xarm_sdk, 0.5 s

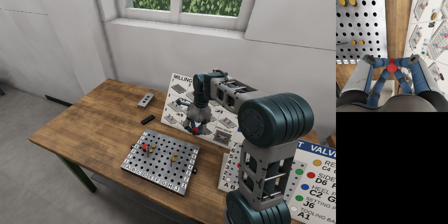R 514 274 989, 2 1 -100, 71 -71 1, 25, tips 0 -22 157, 22 0 157, 0 22 157, -22 0 157. Base. Head 24 43. Camera 16 198 1552, 67 30 -68, 41 -91 0
arm.set_servo_cartesian([514.3, 273.7, 989.3, 179.6, -1.0, 45.1])
arm.set_gripper_position(130)
arm.move_thumb(0.0, -21.6, 156.8)
arm.move_index(21.9, 0.0, 156.8)
arm.move_middle(0.0, 21.9, 156.8)
arm.move_ring(-21.7, 0.0, 157.2)
base.move(0.0, 0.0, 0.0)
head.move(24.1, 43.0)

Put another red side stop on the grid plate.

arm.set_servo_cartesian([455.8, 377.9, 973.4, 180.2, -0.3, 35.3])
arm.set_gripper_position(51)
arm.move_thumb(0.0, -10.6, 151.7)
arm.move_index(5.0, 0.0, 148.5)
arm.move_middle(0.0, 4.9, 148.8)
arm.move_ring(-3.9, 0.0, 148.0)
base.move(-0.1, 0.0, 0.0)
head.move(24.0, 43.0)
